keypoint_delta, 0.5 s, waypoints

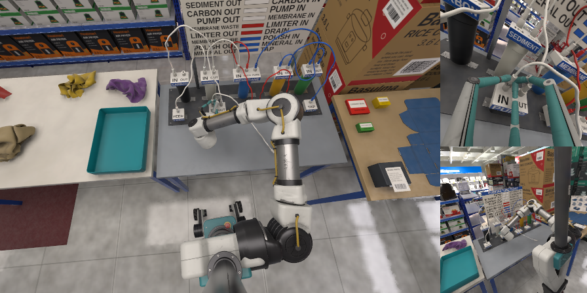R -40 854 592, 8 38 92, 100 -2 -8, 5, tips 0 -12 198, 4 6 196, -3 6 196. Base. Camera 1741, 0 93 36, 100 0 0

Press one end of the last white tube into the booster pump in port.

R502525499451501504548499496t500536483i467471476m536475475 B500500500
